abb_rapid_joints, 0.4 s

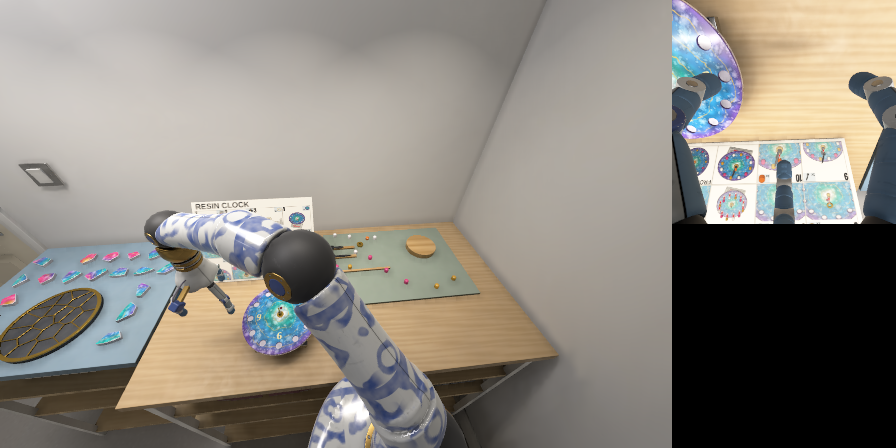R joints -44 38 15 70 -10 73 2, 397 443 162, 1 1 -100, 55 84 1, 122, tips 0 -68 147, 60 35 147, -60 35 147. Torso joints 530. Base. Camera 25 143 705, 77 -8 -64, -10 -99 0
MoveAbsJ [-43.9,38.3,15.1,69.7,-9.8,72.7,1.9], vmax, fine, tool0;
g_MoveTo 122.2;
Set_thumb [0.0,-67.8,146.8];
Set_index [60.3,34.9,147.0];
Set_middle [-60.4,35.1,147.1];
Set_torso [530.0];
Set_base [0.0,0.0,0.0];

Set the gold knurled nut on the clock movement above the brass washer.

MoveAbsJ [-36.6,32.3,13.0,80.6,-7.8,67.7,1.5], vmax, fine, tool0;
g_MoveTo 94.3;
Set_thumb [0.0,-58.8,146.5];
Set_index [43.9,25.8,146.5];
Set_middle [-45.2,26.1,146.6];
